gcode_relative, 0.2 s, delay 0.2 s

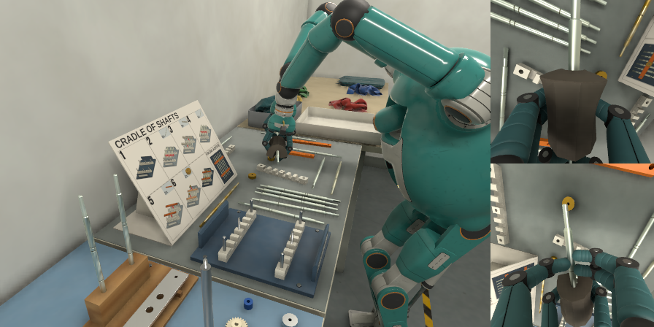R 491 -102 126, 14 2 -99, -99 0 -14, 3, tips 0 -11 129, 12 8 130, -12 9 131. L 493 -28 96, 11 0 -99, 99 0 11, 10, tips 0 15 146, 12 -12 147, -12 -12 147. Base. Camera 493 998 554, 9 -90 -43, -99 -11 1

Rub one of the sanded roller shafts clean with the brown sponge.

T1 G91 G1 X-1.1 Y0.1 Z0.5 A0.0 B3.8 C0.3 S0.0
T2 G91 G1 X2.0 Y38.9 Z0.1 A-0.1 B-3.9 C0.0 S0.0
